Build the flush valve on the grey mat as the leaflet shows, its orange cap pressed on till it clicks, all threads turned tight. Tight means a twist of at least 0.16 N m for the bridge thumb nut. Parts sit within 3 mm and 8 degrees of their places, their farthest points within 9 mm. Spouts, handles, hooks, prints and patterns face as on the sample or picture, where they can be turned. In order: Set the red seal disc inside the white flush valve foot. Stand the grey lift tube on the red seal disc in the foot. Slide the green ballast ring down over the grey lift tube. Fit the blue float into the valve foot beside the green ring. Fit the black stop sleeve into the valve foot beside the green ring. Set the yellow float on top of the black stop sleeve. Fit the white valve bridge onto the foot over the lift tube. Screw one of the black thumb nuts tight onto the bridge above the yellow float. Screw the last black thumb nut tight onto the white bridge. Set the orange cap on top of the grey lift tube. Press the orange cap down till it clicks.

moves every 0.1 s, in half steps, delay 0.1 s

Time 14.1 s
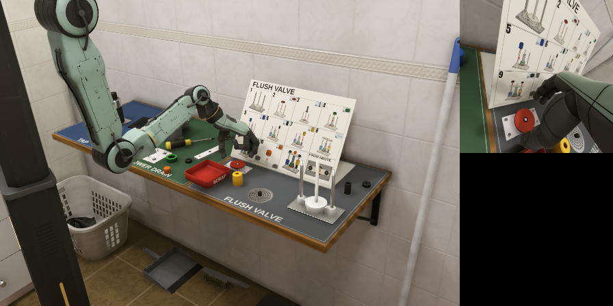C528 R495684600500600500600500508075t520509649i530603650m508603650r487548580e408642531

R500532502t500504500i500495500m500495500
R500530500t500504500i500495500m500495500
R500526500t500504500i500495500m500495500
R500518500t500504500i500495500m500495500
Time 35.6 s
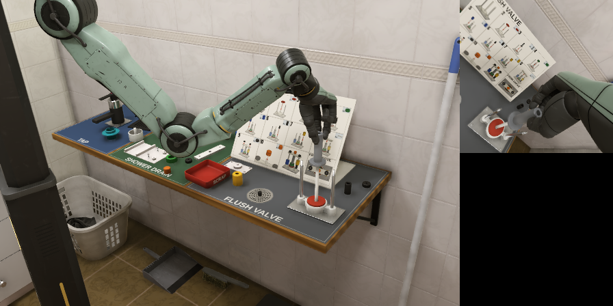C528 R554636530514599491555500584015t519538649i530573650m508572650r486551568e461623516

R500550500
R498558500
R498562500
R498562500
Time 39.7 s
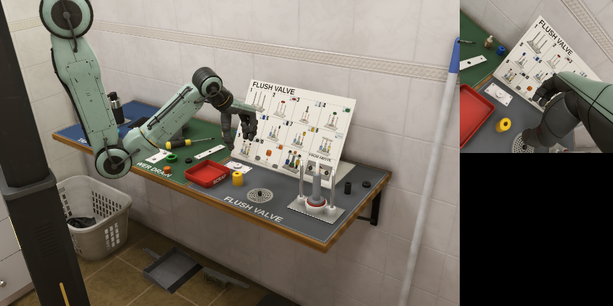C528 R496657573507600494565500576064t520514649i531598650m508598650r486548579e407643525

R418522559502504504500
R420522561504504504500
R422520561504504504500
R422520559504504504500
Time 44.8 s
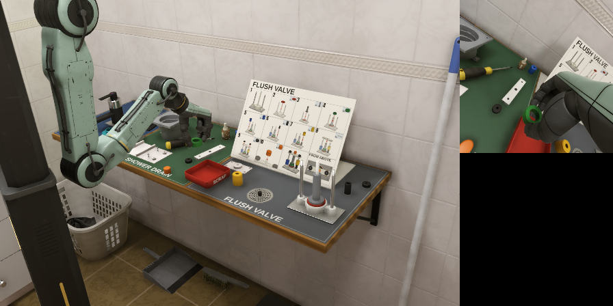C528 R462666598500600501569500572036t520526649i531582650m508582650r486552568e392642513

R573458448500494498500
R576460444498496500500
R580460443498496500500
R580462443498494500500
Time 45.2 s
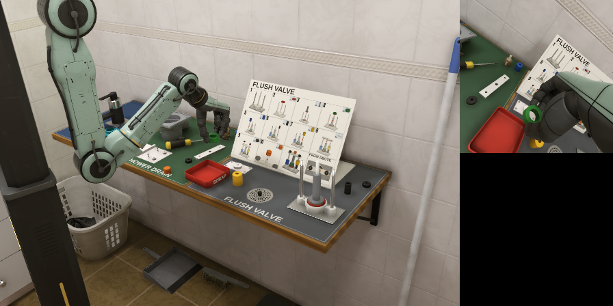C528 R478657586500600501566499575036t520526649i531582650m508582650r486552568e397643521

R580464441498492500500
R582468439498494498500
R584470439498494498500
R582472441498494500500
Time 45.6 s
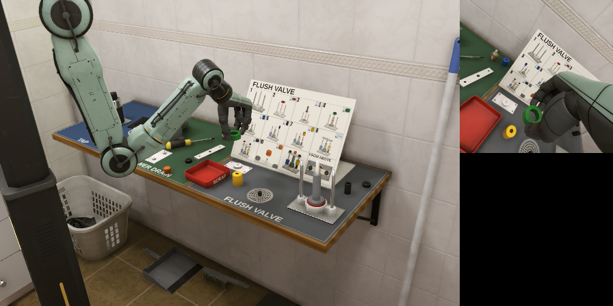C528 R497649573500600501562500579036t520526649i531582650m508582650r486552568e413642527

R582474441500494500500
R584476439500494500500
R584478439498494500500
R584480439498494498500
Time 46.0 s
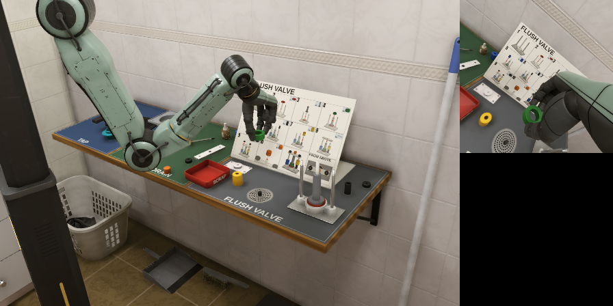C528 R515643559499600501557500582036t520526649i531582650m508582650r486552568e431638526

R584484437498494498500
R586484439500494498500
R586484439500494498500
R584490437500494498500
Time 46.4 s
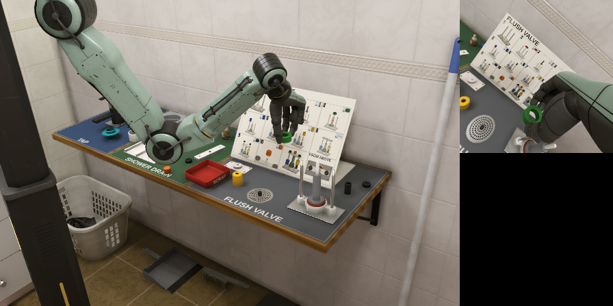C528 R535640545500600500553500585036t520526649i531582650m508582650r486552568e449630521

R578506441500494500500
R569526448498494498500
R554538460498494498500
R532534477
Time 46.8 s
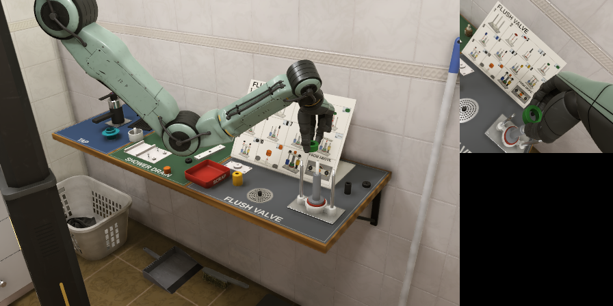C528 R551643532499600500548500588036t520526649i531582650m508582650r486552568e463621514

R515522490
hold
R500500502500500498500
hold
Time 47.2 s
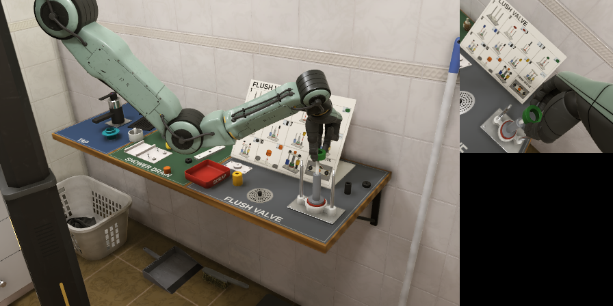C528 R554647530500600500548500588036t520526649i531582650m508582650r486552568e465619513

hold
hold
R498506500502500498500
R498514500504500496500
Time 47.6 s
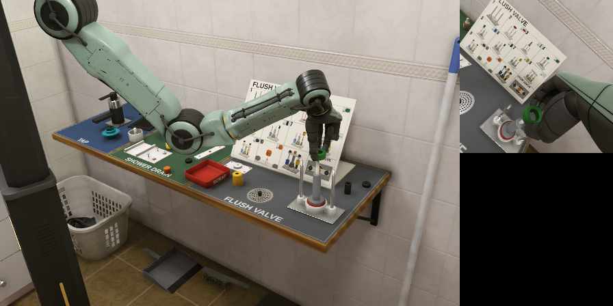C528 R555647530500600500547500588036t520526649i531582650m508582650r486552568e465619513

R498520500
R500526500502500498500
R500534500
R500542500
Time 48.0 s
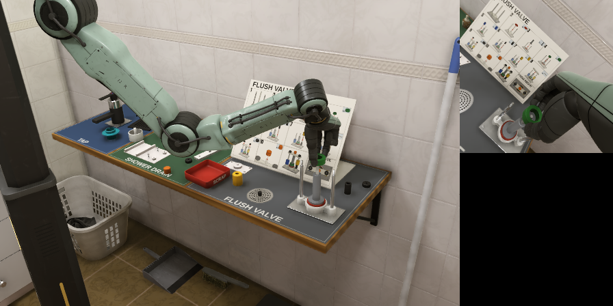C528 R554652530502600502547497588036t520526649i531582650m508582650r486552568e463621513

R498540500
R498532500
R500524500
R500520500
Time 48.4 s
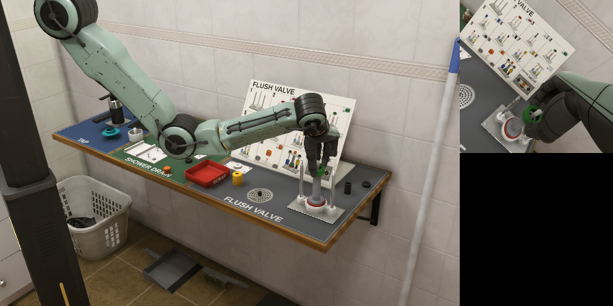C528 R554660530502600502547497588036t520526649i531582650m508582650r486552568e461623513

R500526500
R500534500
R500546502
R500554502
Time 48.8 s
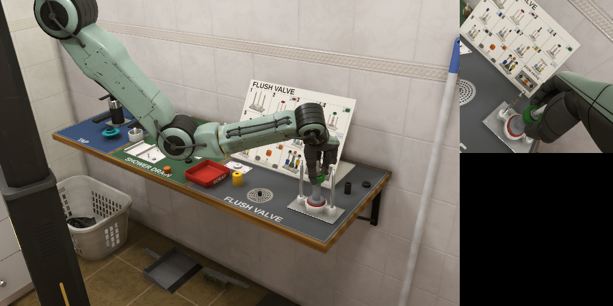C528 R555667530502600502547497588036t520526649i531582650m508582650r486552568e460623513

R498550500
R498538500
R500526500
R500516500
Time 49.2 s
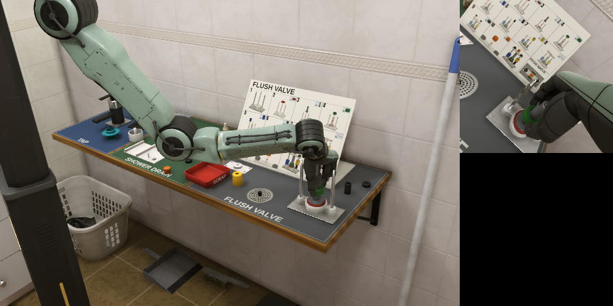C528 R554677530502600502547497588036t520526649i531582650m508582650r486552568e459624513

R500506500
hold
hold
Rt501510498i499495499m500495499
R500498500t500503500i500498500m500498500
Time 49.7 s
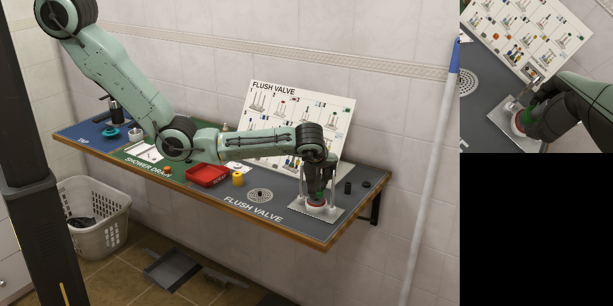C528 R554679530502600502547497588036t520526649i531582650m508582650r486552568e458624513

Rt500499500i500501500m500501500
hold
Ri500501500
Rt500499500i500501500m500501500
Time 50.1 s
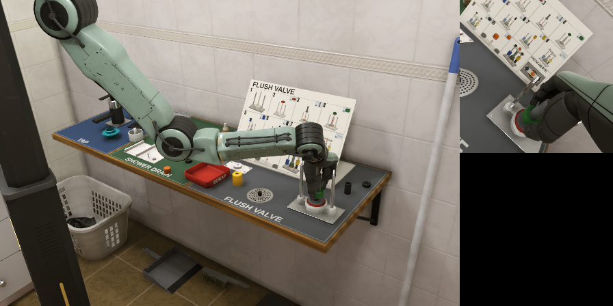C528 R554679530502600502547497588039t519525649i531583650m508584650r486552568e458624513

Rt500497500i500503500m500503500
R500496500t500494500i500507500m500507500r500499503
R500484500t500493500i500509500m500509500r500499506
R500468500t500497500r500499506
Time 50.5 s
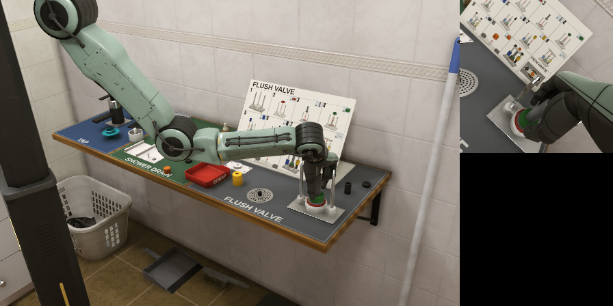C528 R554678530502600502547497588046t519522649i531587650m508587650r486552568e458624513

R500440500r500499506
R500414500t500501499r500498505
R500398500r500498505
R498394502
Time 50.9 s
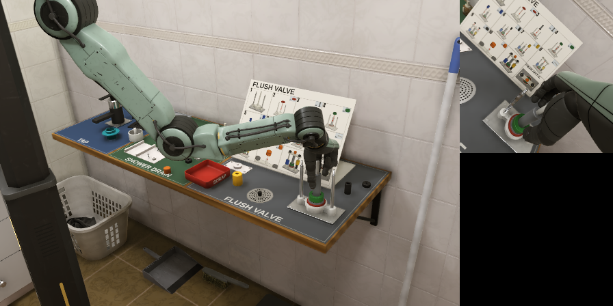C528 R555666530503600502547497588055t519519649i531593650m508594650r486550576e459623513

R495394509
R490398521
R475416545500498500500
R461436568498496500500
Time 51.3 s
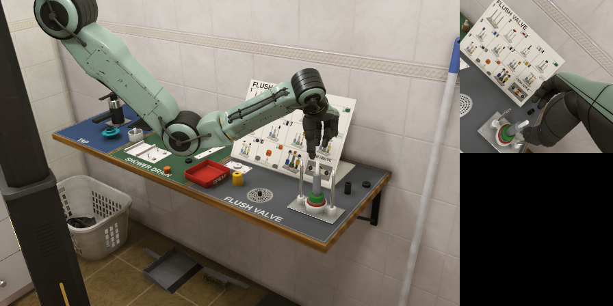C528 R553642533503600502548497588055t519519648i531593650m508594650r486548580e464620513

R451460586498496500500
R446476594
R444486596500498498500
R448486594498498498500
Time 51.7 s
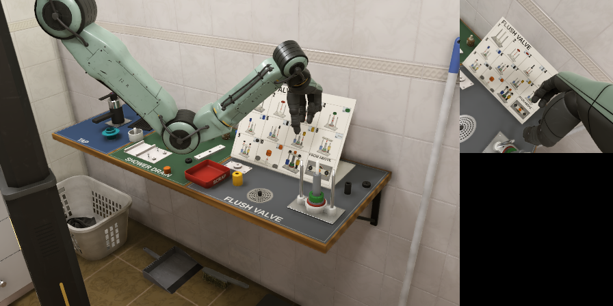C528 R543632550504600501546497589055t519519648i531593650m508594650r486548580e460623522

R448488594498496500500
R446490594500496500500
R446492594500496498500
R444496596
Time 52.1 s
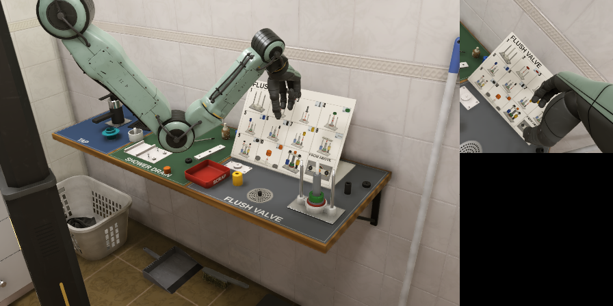C528 R531629571506600499544498590055t519519648i531593650m508594650r486548580e454627532

R444500596500498498500
R446502594498496498500
R446504594498496498500
R448508594500498498500
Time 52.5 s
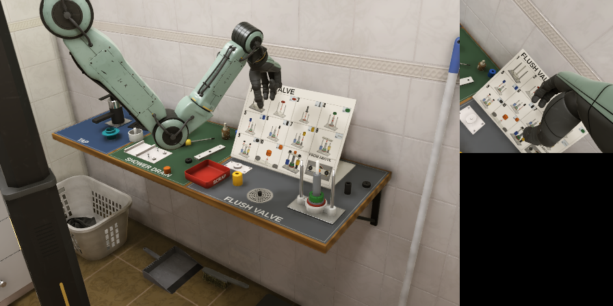C528 R519629593507600498542499591055t519519648i531593650m508594650r486548580e448629541

R447512592500498498500
R445514592500496498500
R445518592500496498500
R446522594500498496500
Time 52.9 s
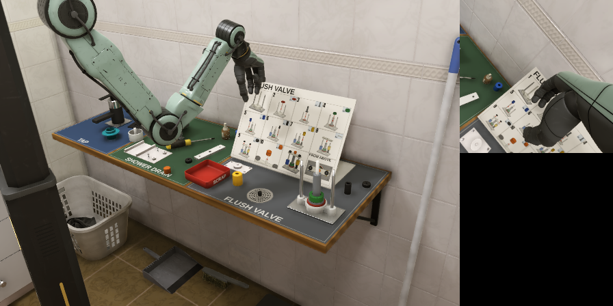C528 R507631614509600496540500592055t519519648i531593650m508594650r486548580e441630550

R445524592500498496500
R447526592500496498500
R453534591500496498500
R463546586
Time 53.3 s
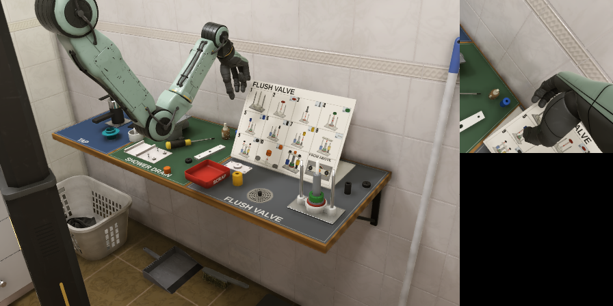C528 R495637634511599495538500593055t519519648i531593650m508594650r486548580e434630558

R478564577502498498500
R495580565502498498500
R511592547
R525598530
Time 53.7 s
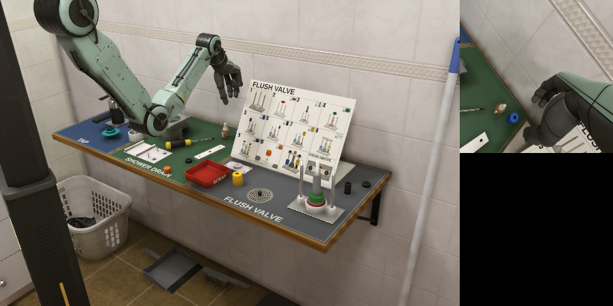C528 R490650652513599494537501593055t519519648i531593650m508594650r486548580e430630563

R532594519
R533584511
R525560505
R516536502
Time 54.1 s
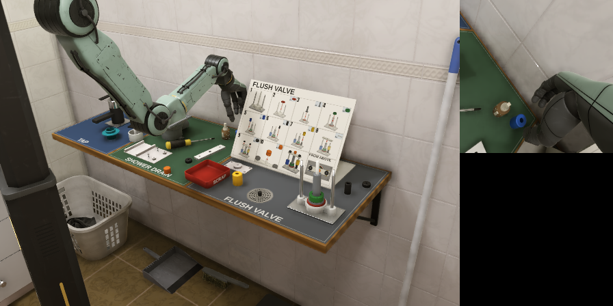C528 R495671657513599494536501593055t519519648i531593650m508594650r486548580e431629563

R510516501
hold
hold
R500500498
